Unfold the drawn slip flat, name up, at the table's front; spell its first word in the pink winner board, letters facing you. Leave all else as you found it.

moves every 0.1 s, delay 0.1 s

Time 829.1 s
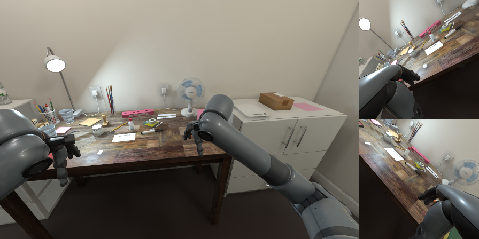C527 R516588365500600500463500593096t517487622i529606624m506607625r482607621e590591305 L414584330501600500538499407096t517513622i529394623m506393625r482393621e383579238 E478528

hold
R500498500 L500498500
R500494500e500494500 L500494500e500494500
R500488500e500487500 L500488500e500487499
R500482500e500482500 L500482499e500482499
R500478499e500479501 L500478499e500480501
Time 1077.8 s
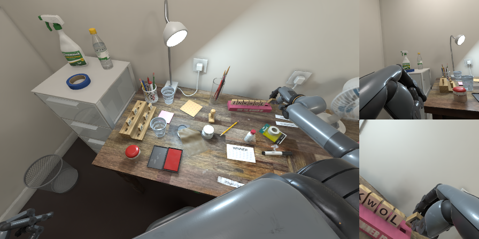C552 R629635392500591542505458591007t517534624i524558625m506559624r487542557e616582264 L405624256542565564534554423000t524456581i523453624m506456575r487460567e437573143 E478552

hold
hold
hold
R498506500505503500500
R497511499509506500500
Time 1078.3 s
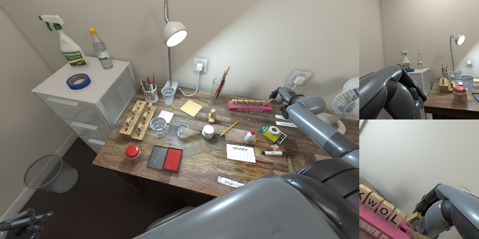C552 R629635392500590543505457590007t516535624i524558625m506560625r486543556e614586263 L405624256542565564534554423000t524456581i523453624m506456575r487460567e437573143 E478552

R498512499506505500500
R499509500
R500507500
R500505499
R501503498
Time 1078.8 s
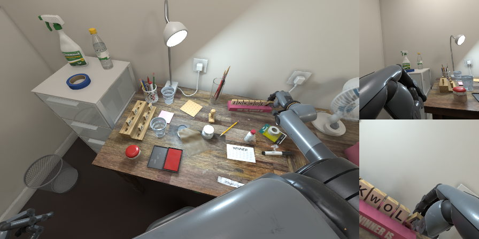C552 R628640392502587549510451587007t516535624i524558625m506560625r486543556e608595262 L405624256542565564534554423000t524456581i523453624m506456575r487460567e437573143 E478552

R503502497
R502501499496500499500
R500500502492501498500
R499501504490501497500
R499501505490501496500
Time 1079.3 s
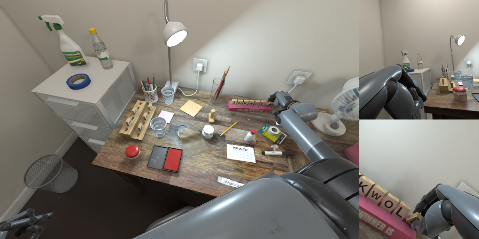C552 R629641392505591542510458590007t516535624i524558625m506560625r486543556e609593264 L405624256542565564534554423000t524456581i523453624m506456575r487460567e437573143 E478552

R499502505489501496500
R499502505489501496500
R498503505490501495500
R497504506490500495500
R497505506490500496500t503513496m500494498
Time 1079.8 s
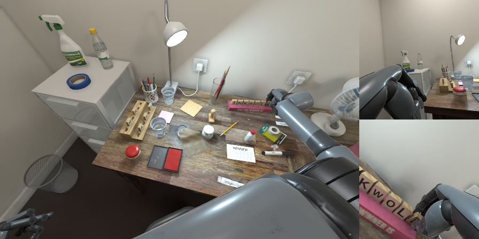C552 R628642394513596524509475596007t516535624i524558625m506560625r486543556e611588272 L405624256542565564534554423000t524456581i523453624m506456575r487460567e437573143 E478552

R498505505491500496500
R499504503
hold
R500504501
hold
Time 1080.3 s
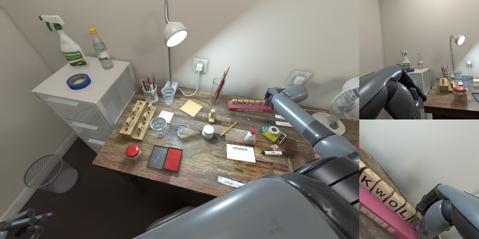C552 R628642396518597514508484598007t516535624i524558625m506559625r486543556e611587277 L405624256542564564534554423000t524456581i523453624m506456575r487460567e437573143 E478552

hold
R500501501500500500500
hold
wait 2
R500500500500500500500
hold
